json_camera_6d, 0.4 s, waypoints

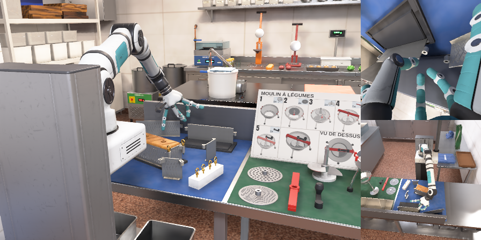R 21 -13 1567, 55 79 28, 16 -43 89, 26, tips 0 -21 146, 112 -37 129, 12 17 147, -13 17 147, -113 -37 129. Base. Camera 552, -2 -96 -29
{"arm": {"position": [0.021, -0.013, 1.567], "rotation": [-0.820, 0.445, 0.360, 0.157, -0.430, 0.889], "gripper": 0.026, "thumb": [0.000, -0.021, 0.146], "index": [0.112, -0.037, 0.129], "middle": [0.012, 0.017, 0.147], "ring": [-0.013, 0.017, 0.147], "little": [-0.113, -0.037, 0.129]}, "base": [0.000, 0.000, 0.000]}

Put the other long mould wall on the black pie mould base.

{"arm": {"position": [-0.120, -0.028, 1.626], "rotation": [-0.843, 0.488, 0.226, 0.017, -0.396, 0.918], "gripper": 0.026, "thumb": [0.000, -0.021, 0.146], "index": [0.112, -0.037, 0.129], "middle": [0.012, 0.017, 0.147], "ring": [-0.012, 0.017, 0.146], "little": [-0.113, -0.037, 0.129]}, "base": [0.000, 0.000, 0.000]}
